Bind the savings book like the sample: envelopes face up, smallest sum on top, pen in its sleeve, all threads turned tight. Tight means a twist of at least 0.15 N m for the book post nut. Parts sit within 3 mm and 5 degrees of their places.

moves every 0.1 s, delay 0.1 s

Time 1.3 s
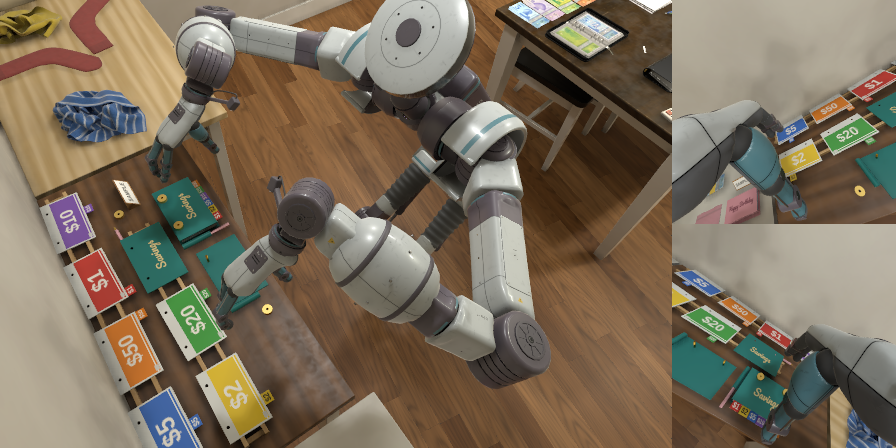C556 R408744463500600500421500438119t521486652i530630654m506630655e408737583 L462728365500600500578499562119t522514652i530370654m506370654e577724339

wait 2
R501500499499500499500
R503501498499501498500
R505502497498501496500
R506503495497502494500
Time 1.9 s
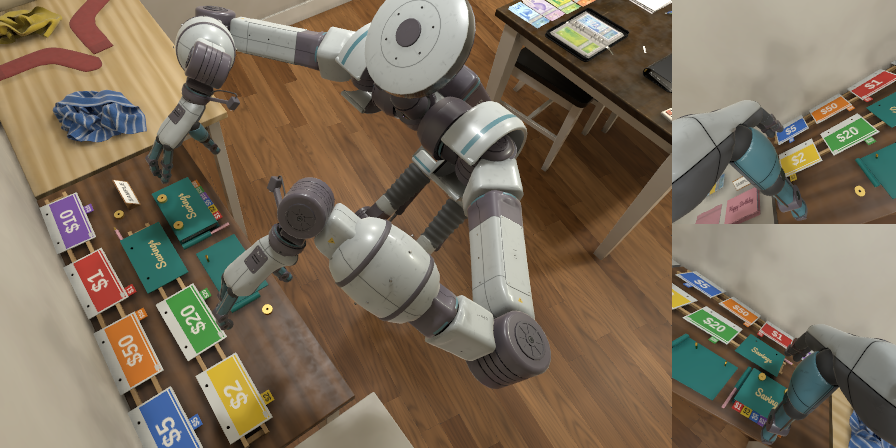C556 R409745462503600499421501439119t521486652i530630654m506630655e408738582 L462728365500600500578499562119t522514652i530370654m506370654e577724339

R508503494495502493500e502499505
R510504493494503491500e502499505
R512504492493504489500e502500505
R514504491493505487500e501502504
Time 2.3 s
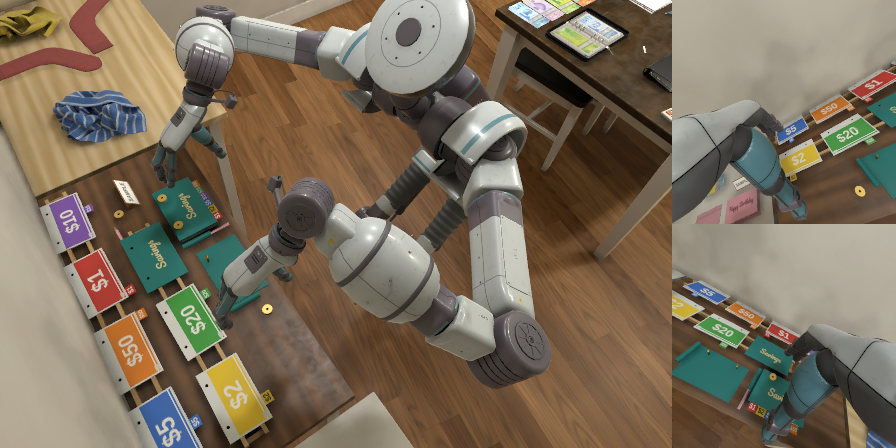C556 R413746459515599491419507442119t521486652i530630654m506630655e409738584 L462728365501600500578499562119t522514652i530370654m506370654e577724339

R516503490492505486500e502501504
R518502489492506484500e502501506
R520501489491507481500e503501506
R520499488491509479500e502504506
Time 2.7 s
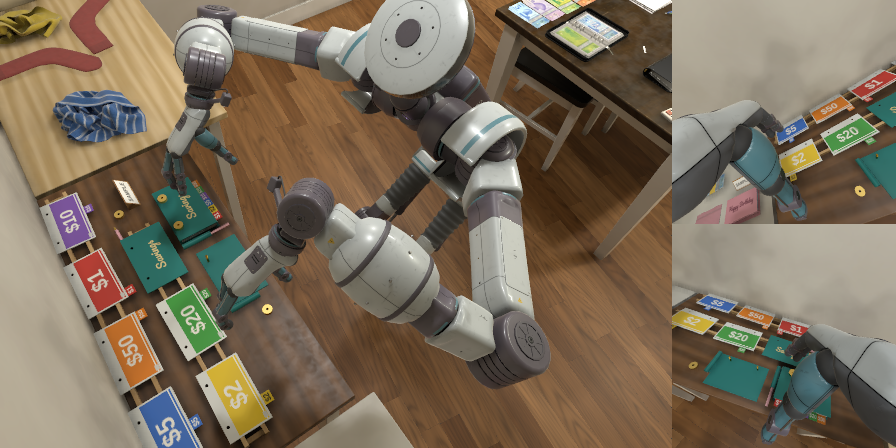C556 R421747455534592479417519448119t521486652i530630654m506630655e409738585 L462728365500600500578499562119t522514652i530370654m506370654e577723339

R521499488491510477500e503503507
R522497487491510474500e503503506
R522493488491511472500e504502507
R521490488492513470500e503504506
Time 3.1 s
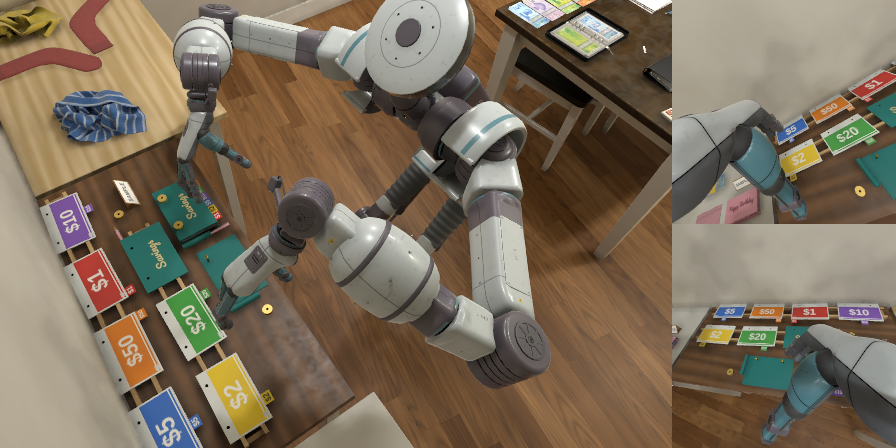C556 R432745449559572463421543456119t521486652i530630654m506630655e410740587 L462728365501600500578499562119t522514652i530370654m506370654e577724339

R520487488493515468500e504501509
R519486488494515466500e504502508
R517482489495516464500e504503508
R513480490496517461500e504505507
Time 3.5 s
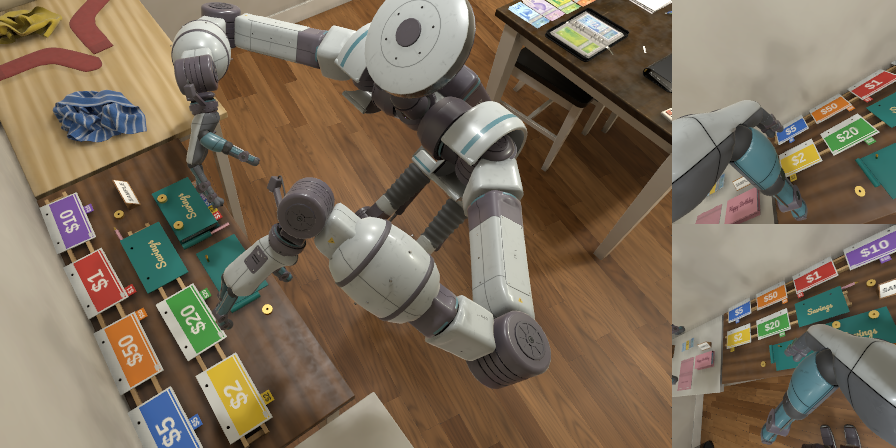C556 R441736443575531442444577469119t521486652i530630654m506630655e411740590 L462728365500600500578499562119t522514652i530370654m506370654e577723339

R509478490497517459500e505503510
R504477491499517457500e505502509
R500476491501518455500e505501510
R495476492502518453500e505503510
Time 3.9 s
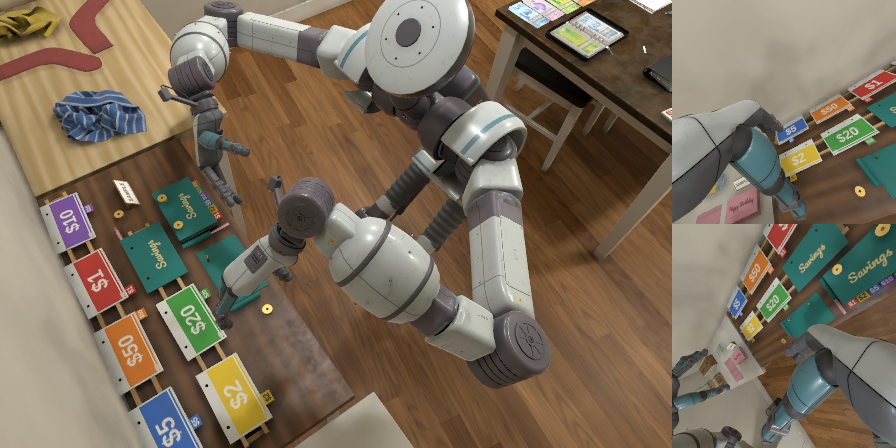C556 R442726439567493426484596477119t521486652i530630654m506630654e413741594 L462728365500600500578499562119t522514652i530370654m506370654e577723339

R489476493503518452500e505503509
R484479494504517450500e505503508
R480481495505516448500e505503508
R477484496506515445500e505503508
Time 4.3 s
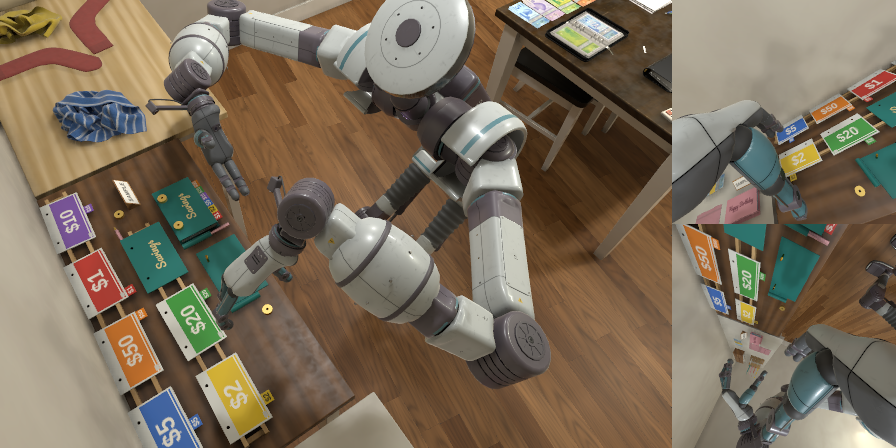C556 R435716435531465412545587481119t521486652i530630654m506630654e415742597 L462728365500600500578499562119t522514652i530370654m506370654e577724339

R475487496505514443500e506504510
R476494494503513444500e505507507
R479503490500512450500e503511503
R485516486498512458500e501517498
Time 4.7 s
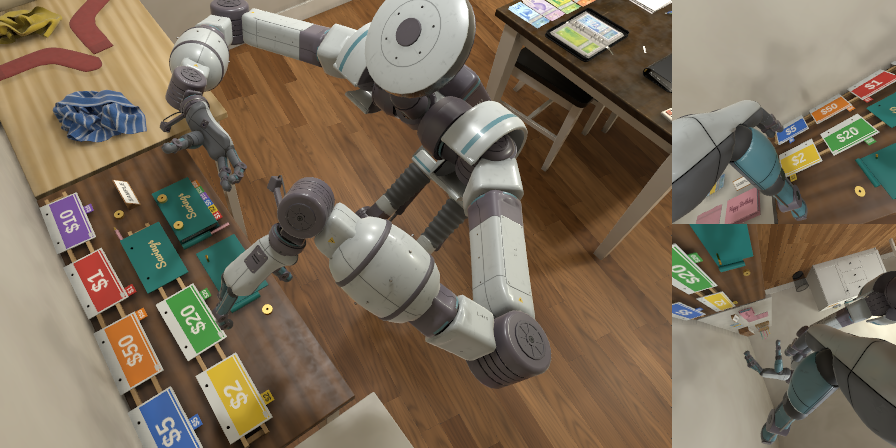C556 R424713432485465407590535472119t521486652i530630654m506630654e417744600 L462728365500600500578499562119t522514652i530370654m506370654e577724339

R489528484499514465500e500519495
R492540484502515469500e500522494
R493548487505516471500
R491550491509516472500e500518494
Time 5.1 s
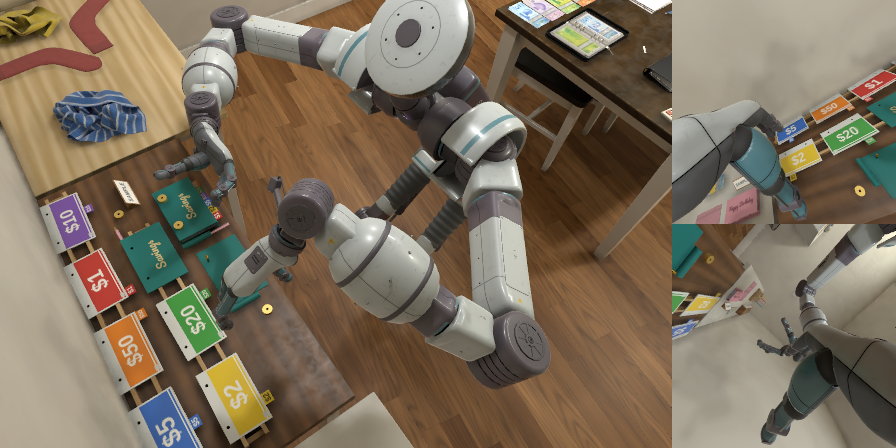C556 R418728426453483413588493454119t521486652i530630654m506630654e417752598 L462728365500600500578499562119t522514652i530370654m506370654e577723339

R488543495511516472500e499512494
R484528498510516470500e497504493
R480509502508517469500e495497492
R477494505505518468500e493491491
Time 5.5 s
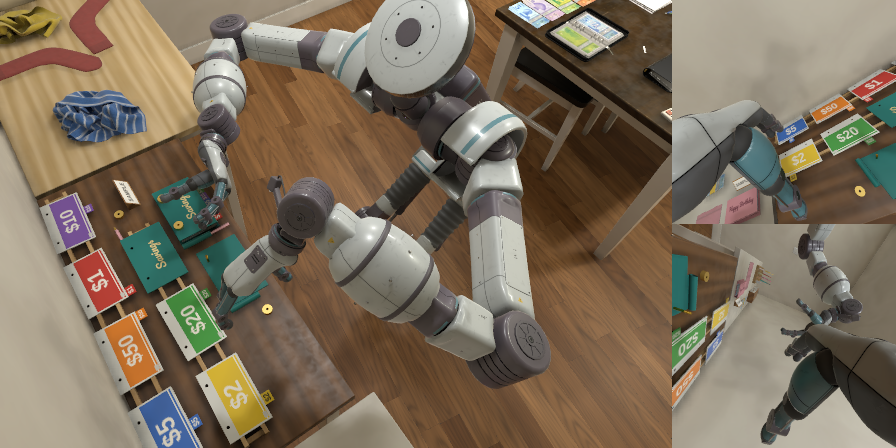C556 R411742426435518426567468433119t521486652i530630654m506630654e416755595 L462728365501600500578499562119t522514652i530370654m506370654e577723339

R477486508503518468500e492486491
R479484510501518469500e493485491
R483484512501519470500e492486491
R487485514500519471500e493486491
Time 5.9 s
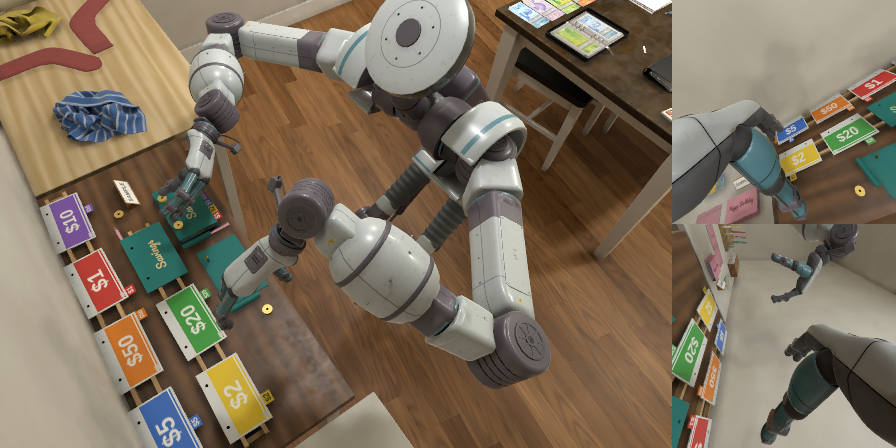C556 R402738430434550444530450419119t521486652i530630654m506630654e413749591 L462728365500600500578499562119t522514652i530370654m506370654e577723339

R491488515500518472500e494487492
R493492516500518474500e495488493
R496499517501518475500e495491493
R498505518502518476500e496492493
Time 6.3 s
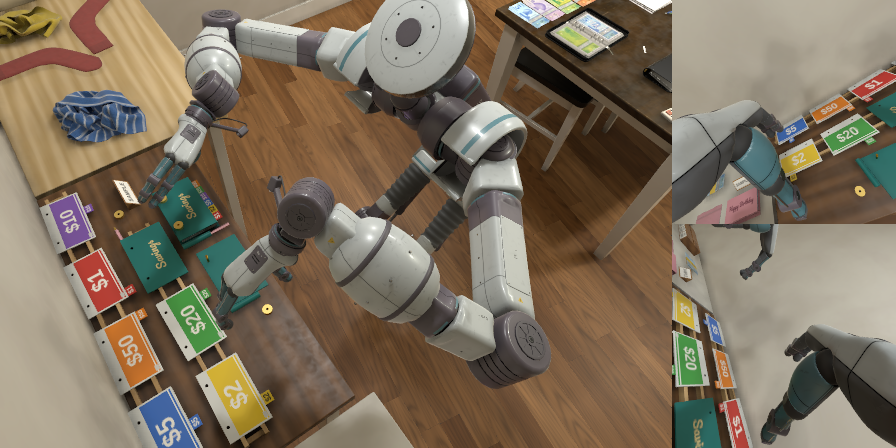C556 R399736437446574460489447416119t521486652i530630654m506630654e411745588 L462728365500600500578499562119t522514652i530370654m506370654e577724339

R499510518503517477500
R500513519504516479500
R502516519505515480500
R504515519505515481500
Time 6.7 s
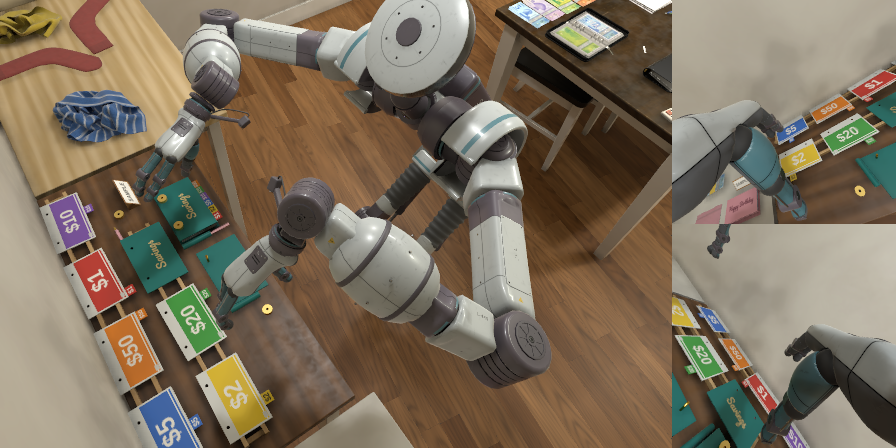C556 R400742445464590475455460420119t521486652i530630654m506630654e410743587 L462728365501600500578499562119t522514652i530370654m506370654e577723339

R505514518506514483500
R506513518506513485500
R506511517506512486500
R507509516505511488500
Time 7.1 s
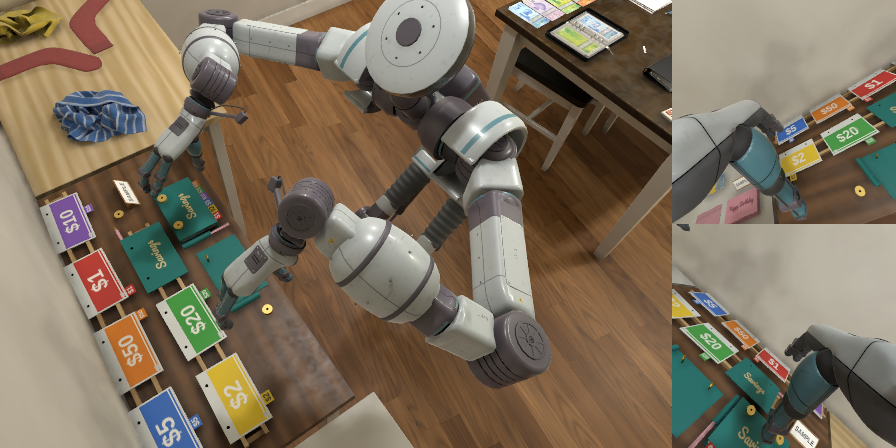C556 R403747453482597487434478428119t521486652i530630654m506630654e410742585 L462728365500600500578499562119t522514652i530370654m506370654e577723339

R507507514505510490500
R506506513505509491500
R505505512505508492500e497502494
R505504511504507493500
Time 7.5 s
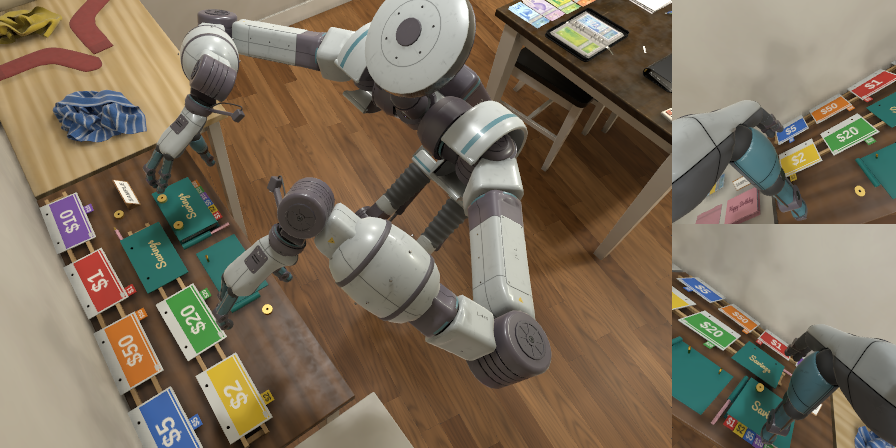C556 R406750459493600495423492436119t521486652i530630654m506630654e409742584 L462728365500600500578499562119t522514652i530370654m506370654e577723339

R505503509503506495500
R503502507503504496500
R503502505503503497500
R501501503
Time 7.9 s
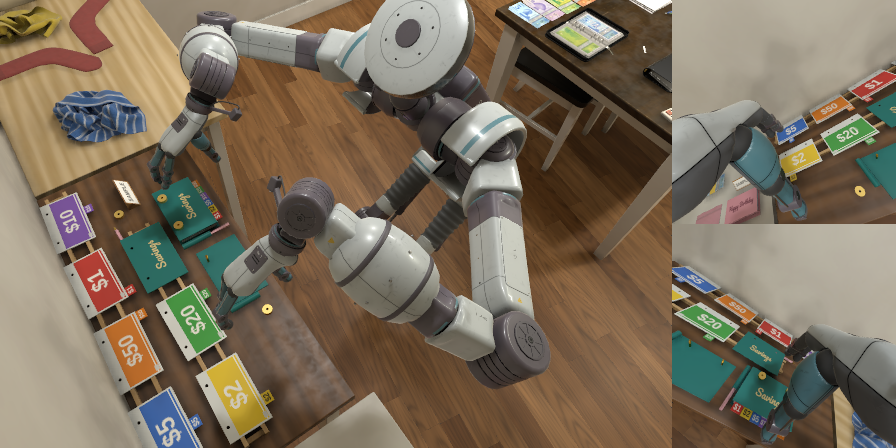C556 R407751463499600499419499442119t521486652i530630654m506630654e409742583 L462728365500600500578499562119t522514652i530370654m506370654e577724339

R501500501
R500500501
hold
hold
hold
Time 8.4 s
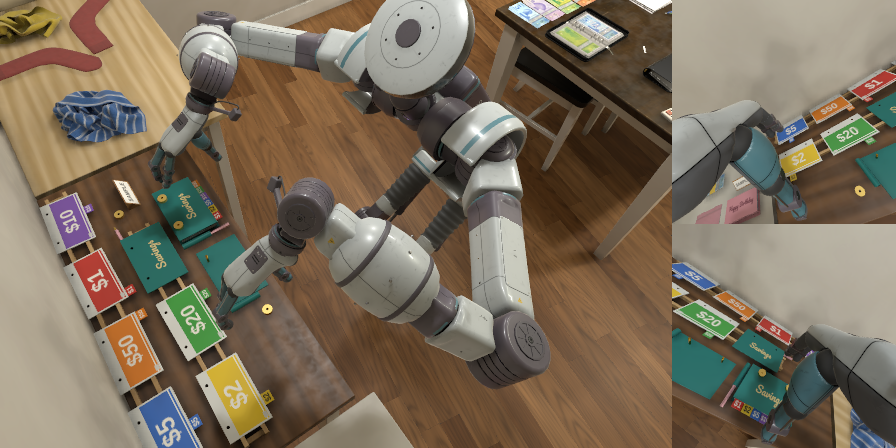C556 R408751463500600500419500442119t521486652i530630654m506630654e409742583 L462728365500600500578499562119t522514652i530370654m506370654e577724339

Lm500501500
Li498500500m500518500
Li495500500m500549485
Li493500499m502566457
Li494500499m503552443
